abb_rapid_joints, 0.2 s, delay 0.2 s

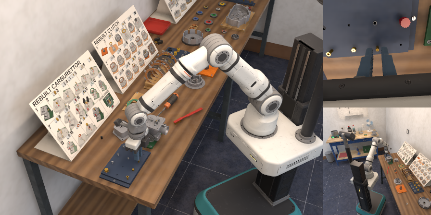R joints 7 36 94 0 50 46, 630 -66 906, 1 0 -100, -80 -60 0, 14. Torso joints 464. Base. Camera 1066 941 2119, -36 -66 -66, -88 47 0
MoveAbsJ [6.6,35.7,94.0,0.0,50.0,46.2], vmax, fine, tool0;
g_MoveTo 13.9;
Set_torso [464.3];
Set_base [0.0,0.0,0.0];

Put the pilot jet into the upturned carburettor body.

MoveAbsJ [6.6,36.3,94.3,0.0,49.1,46.3], vmax, fine, tool0;
Set_base [0.1,0.0,0.0];
